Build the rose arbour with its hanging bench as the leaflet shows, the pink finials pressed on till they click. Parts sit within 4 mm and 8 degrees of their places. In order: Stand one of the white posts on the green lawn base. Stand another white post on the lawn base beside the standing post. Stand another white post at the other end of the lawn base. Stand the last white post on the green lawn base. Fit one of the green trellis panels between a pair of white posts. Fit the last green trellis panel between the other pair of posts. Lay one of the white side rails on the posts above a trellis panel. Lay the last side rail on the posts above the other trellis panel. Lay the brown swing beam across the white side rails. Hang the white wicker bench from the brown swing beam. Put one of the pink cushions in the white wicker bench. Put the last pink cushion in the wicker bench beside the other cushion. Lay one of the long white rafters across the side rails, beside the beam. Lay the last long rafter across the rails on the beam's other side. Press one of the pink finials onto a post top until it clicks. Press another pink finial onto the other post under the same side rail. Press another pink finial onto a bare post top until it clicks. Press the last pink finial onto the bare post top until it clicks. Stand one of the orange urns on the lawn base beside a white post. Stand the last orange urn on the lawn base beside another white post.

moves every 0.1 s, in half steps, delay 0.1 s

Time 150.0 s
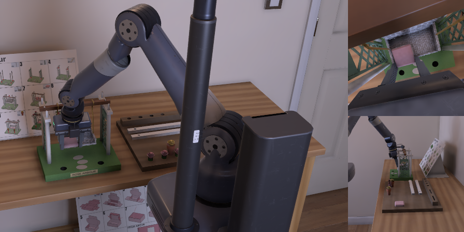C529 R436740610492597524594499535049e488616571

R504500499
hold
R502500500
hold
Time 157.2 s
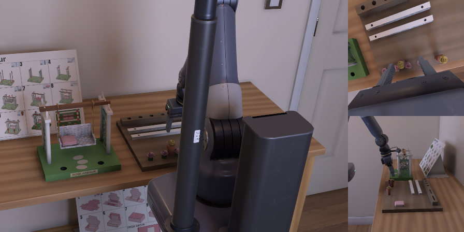C529 R529731635490596526593500536066e543598584

R605512538
R605512538500500498500
R604512536
R604510536
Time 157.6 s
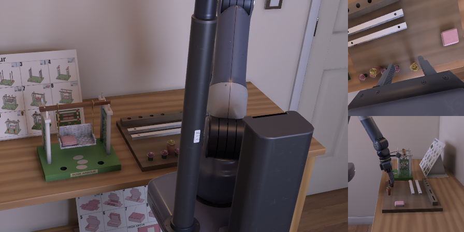C529 R552734643490596525593500536066e555602590

R605510538
R600512537
R598516538
R585520534
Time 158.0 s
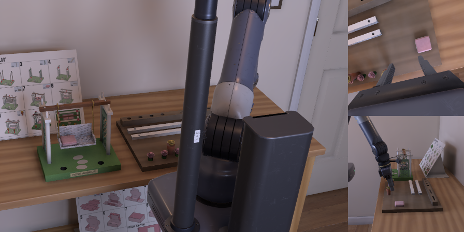C529 R572736651490596525593500536066e565606594

R557524526
R528524516
R510514508
R502504502
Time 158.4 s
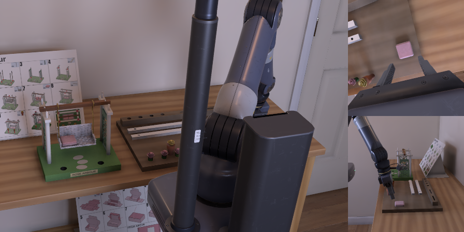C529 R585742656490596525593500536066e573613599

hold
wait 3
R498498498
hold
hold
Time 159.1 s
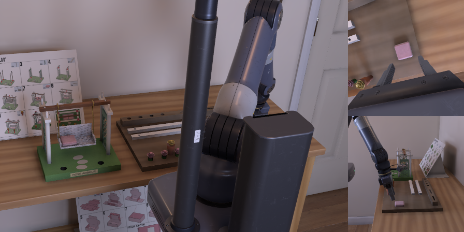C529 R585742657491596525593500536066e573613599

R500500498
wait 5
R498512502
R495528505
R494540510498500500500
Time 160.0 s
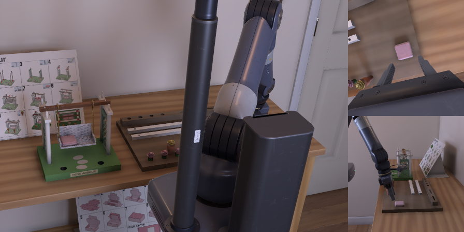C529 R585744657491596525593499536066e574615601

R494542510
R495538507
R497524505
R498512502
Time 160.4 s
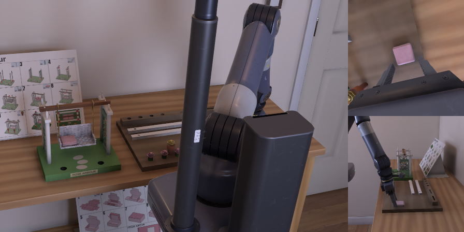C529 R584752659491597524593500536066e574620606

hold
hold
R500502500500500500480
hold
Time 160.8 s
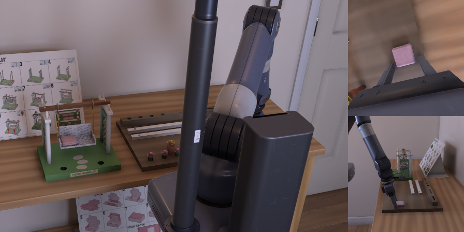C529 R584753659490597524593500536066e575622606

hold
hold
hold
hold
R497480497
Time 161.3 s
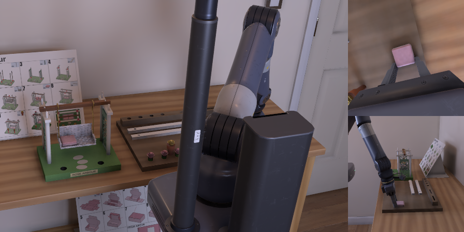C529 R584753659490597524593500536049e575622607

R490456494
R471432482
R450422468
R429432456
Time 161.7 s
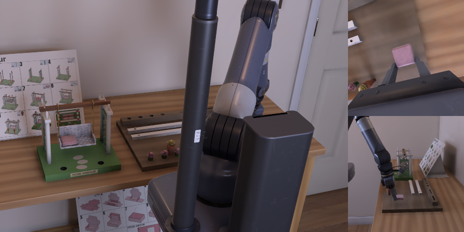C529 R579743657491596525593500536049e571615602

R415446451500500502500
R408458447
R406466445
R406474445500500500500
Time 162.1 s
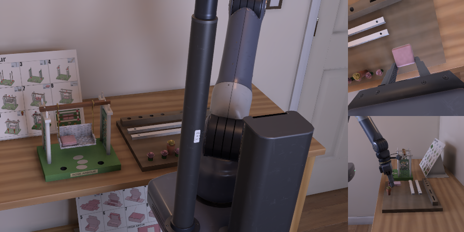C529 R559731645490596525593500536049e557600588

R405478443
R405480443
R403480444
R405480443
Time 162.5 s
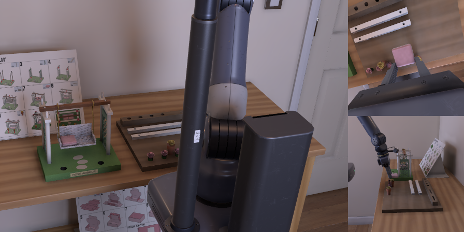C529 R538726633491596525593499536049e546594578

R406480445
R404480446500500502500
R406480445
R403480444
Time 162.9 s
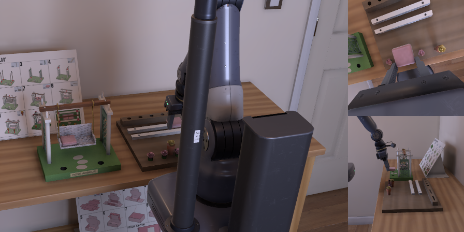C529 R519722623491596526593499536049e539592570

R403480444
R404478446
R404476446
R405474449
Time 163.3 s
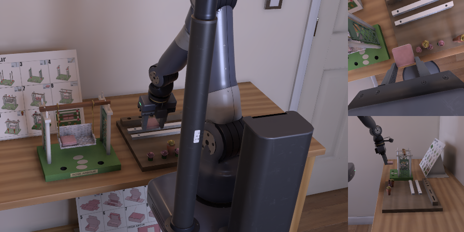C529 R496717610491596526593499536049e532589559

R406472453
R412468464
R421464477
R414462492
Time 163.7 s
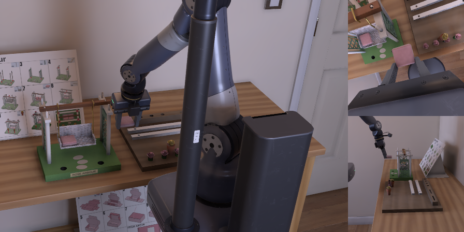C529 R477710602491596526593499536049e527589554

R406470502
R407504515
R415542525
R435574531
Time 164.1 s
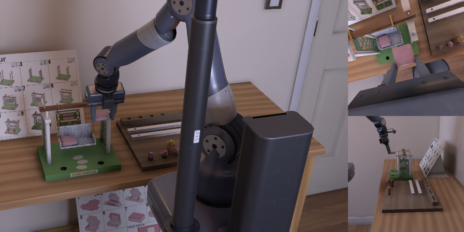C529 R457711605491596526593499536049e515594559

R456590532
R472596533
R480592529
R490568521
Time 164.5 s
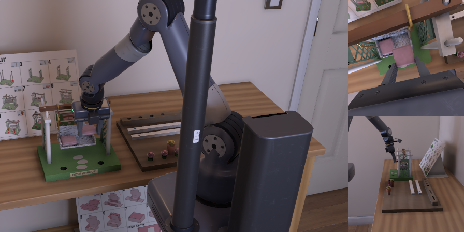C529 R450729610491596526593499536049e502603567

R497544513
R501518506
R502504502
hold
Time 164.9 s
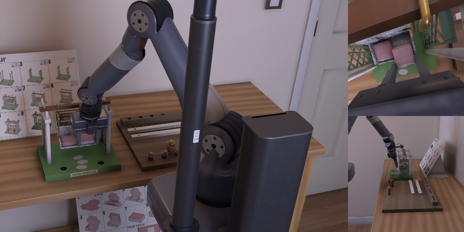C529 R448737613491596526593499536049e495610572

hold
hold
R502500500
hold
R502498500
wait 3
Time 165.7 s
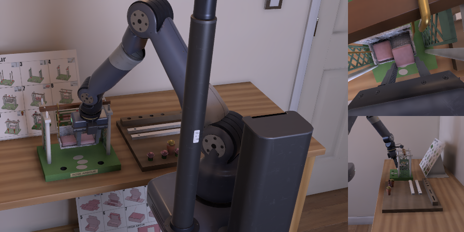C529 R448738613491596526593499536049e495610572

hold
hold
R506498501
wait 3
R501506504
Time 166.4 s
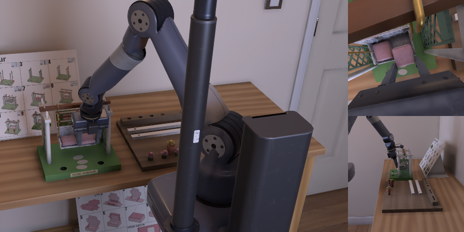C529 R449737613491596526593499536049e496610572

R502510508498500500500
R504510507
R503506503
R502504500500500500500
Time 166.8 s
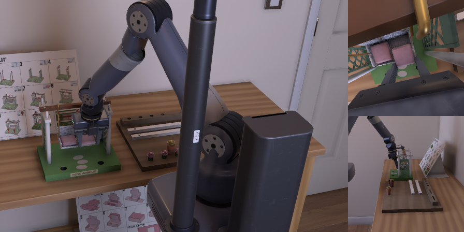C529 R449740614491596525593500536049e495612574

hold
hold
hold
R502498500500500500508
hold
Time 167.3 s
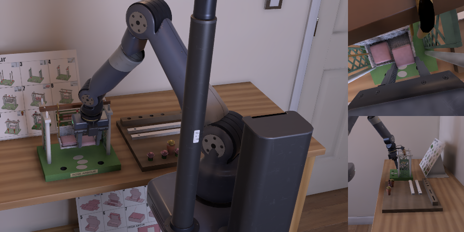C529 R449740614491596525593499536050e494612574

hold
hold
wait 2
R506500490
R510500481
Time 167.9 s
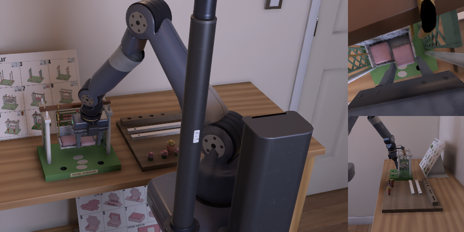C529 R449740614491596525593499536057e494612574

R511500477
R510500479
R508500488
hold
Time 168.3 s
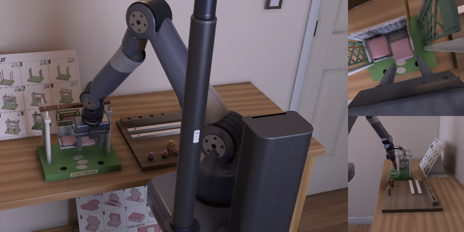C529 R451740610491596525593499536057e495611572

R502498500
R500498500500500502469
hold
hold
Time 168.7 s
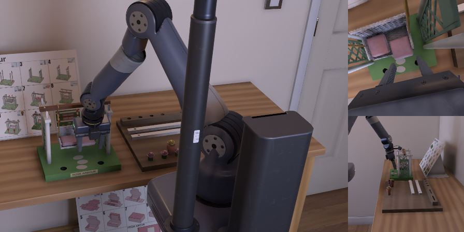C529 R451741609490596525593500536050e495611572

hold
hold
hold
hold
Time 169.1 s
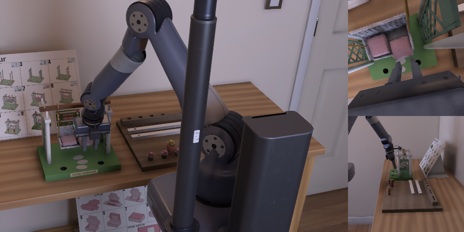C529 R451740610490596525593500536026e495611572

R501498506
R497500513
R496500517
R497498515
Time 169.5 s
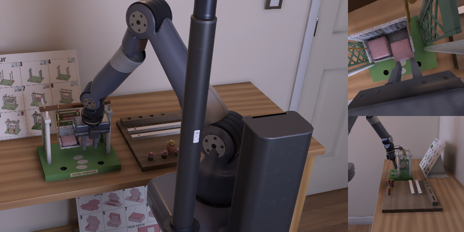C529 R450741612490596525593500536026e494612573

R497498515
R497498515
R497500513
R498498511
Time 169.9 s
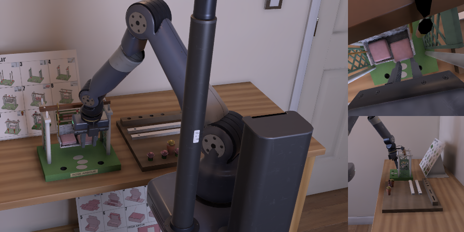C529 R449741615490596525593500536026e494613574

R500498508
R502496502
R507492486
R511484475
